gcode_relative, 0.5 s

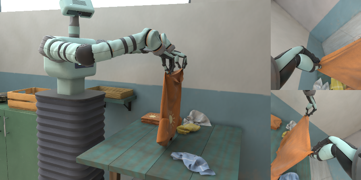R 599 -54 1217, 10 14 -98, 57 81 17, 0, tips 13 35 104, 19 46 105, 3 39 106. L 598 217 1217, 16 4 -99, -95 -25 -17, 0, tips 12 -32 105, 18 -41 105, 4 -40 104. Base. Camera 943 -1232 1324, -40 90 -16, 91 41 3

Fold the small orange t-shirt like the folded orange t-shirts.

T1 G91 G1 X-14.1 Y1.0 Z23.7 A1.8 B-1.1 C-1.0 S0.0
T2 G91 G1 X-6.4 Y3.0 Z23.7 A0.4 B-2.3 C-2.1 S0.0
